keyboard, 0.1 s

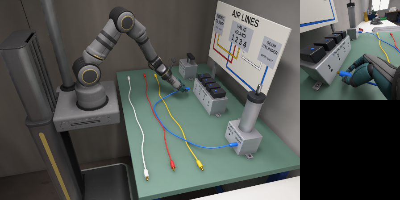R 192 609 966, 72 64 27, 22 17 -96, 4, tips 14 26 104, 14 49 105, 5 38 53. Base. Camera 655, 0 58 82, 100 0 0

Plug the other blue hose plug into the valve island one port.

> d1 x4
